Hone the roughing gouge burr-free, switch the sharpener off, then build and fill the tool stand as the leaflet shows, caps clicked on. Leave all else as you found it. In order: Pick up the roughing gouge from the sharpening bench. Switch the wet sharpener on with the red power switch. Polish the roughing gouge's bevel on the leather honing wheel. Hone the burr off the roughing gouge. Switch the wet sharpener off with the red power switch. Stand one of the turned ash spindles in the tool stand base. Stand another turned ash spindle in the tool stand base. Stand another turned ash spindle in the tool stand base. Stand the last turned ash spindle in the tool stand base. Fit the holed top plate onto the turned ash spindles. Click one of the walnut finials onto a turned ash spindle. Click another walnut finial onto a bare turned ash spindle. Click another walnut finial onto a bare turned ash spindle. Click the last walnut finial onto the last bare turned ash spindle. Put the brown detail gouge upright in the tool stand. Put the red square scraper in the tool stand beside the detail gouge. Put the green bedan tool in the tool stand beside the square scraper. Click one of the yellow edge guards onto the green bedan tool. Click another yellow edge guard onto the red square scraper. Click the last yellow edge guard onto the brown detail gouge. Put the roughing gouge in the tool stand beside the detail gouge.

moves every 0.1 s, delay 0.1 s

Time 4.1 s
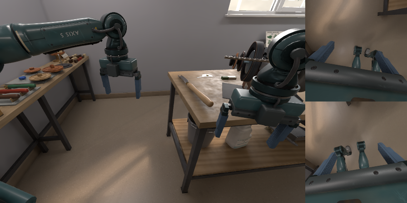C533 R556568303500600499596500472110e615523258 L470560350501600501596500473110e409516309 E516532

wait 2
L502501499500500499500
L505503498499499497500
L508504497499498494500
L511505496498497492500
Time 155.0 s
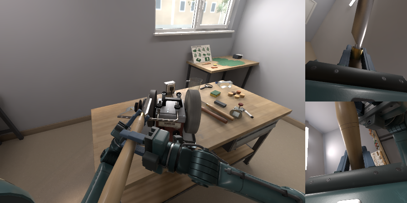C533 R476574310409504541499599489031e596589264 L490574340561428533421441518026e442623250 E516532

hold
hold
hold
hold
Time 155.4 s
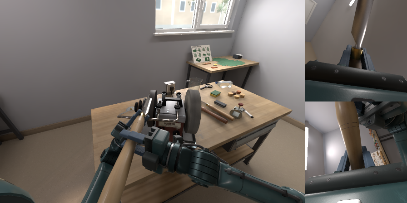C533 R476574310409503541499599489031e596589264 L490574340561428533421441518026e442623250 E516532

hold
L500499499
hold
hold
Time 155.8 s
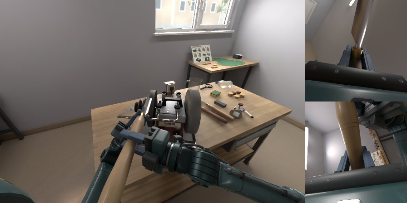C533 R476574310409503541499599489031e596589264 L490574340561428533421441518026e442623250 E516532

hold
hold
hold
hold
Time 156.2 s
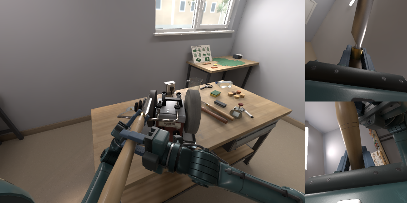C533 R476574310409503541499599489031e596589264 L490574340561428533421441518026e442623250 E516532

hold
hold
hold
hold
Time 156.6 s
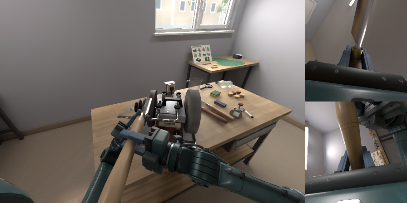C533 R476574310409503541499599489031e596589264 L490574340561428533421441518026e442623250 E516532

hold
hold
R500501501501501500515
R499501501500501500500 L499499500499501501500
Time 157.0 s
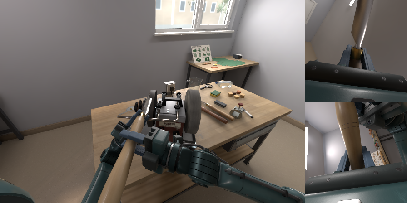C533 R476574310409503542499599489033e595589264 L490574340562428533421441518026e442623250 E516532

R492495495498500501500 L493497500498501507500
R484488489496500501504 L487494500497501513500
R481484487494500500500 L484493499496502515500
R481483487494499500500e480502512 L484493500496502516500
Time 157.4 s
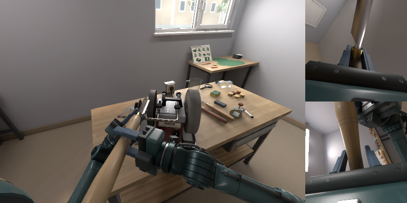C533 R471569307409505542498599483046e589592266 L486572340573441535433430523026e428621250 E516532

R482483489494499501500e479499513 L485493501497503516500
R484483491494500501500e479498512 L486494502497503516500
R488484498494500501500 L490496508496503515500
R492486508494499500500 L495498515496504515500
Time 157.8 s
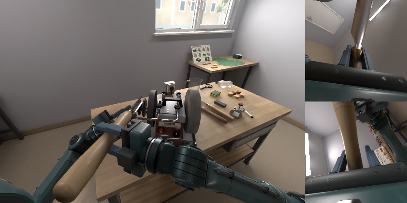C533 R464562304409508541497596474046e581591272 L480570342587464534453417531026e406612257 E516532

R498489519494499500500 L500501523497505514500
R503491527494500500500 L504503529497504514500
R505492530494500500500 L506503531496504514500
R505492531494500500500 L506503531496505514500
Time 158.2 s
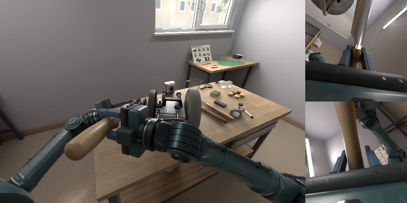C533 R464558315409512539498594465046e581582278 L481572354595486528475411539026e397600274 E516532

R506492532494500500500e507470512 L505504532496505514500
R506494532494499500500e507470511 L505506531496505513500
R505500527495499500500e504480507 L505510526497505511500
R504506520497500500500e501491503 L504513519498503508500
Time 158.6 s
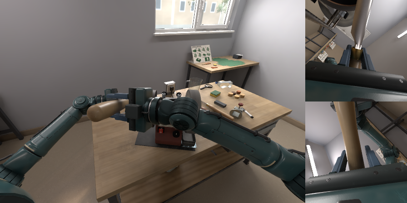C533 R466556328408516536498590456046e583570282 L483575367598507521496411546026e399590290 E516532

R503506510e500497501 L503508510499501504500
R501502502
R500500500 L501502498497501501500
R500500500500500500460
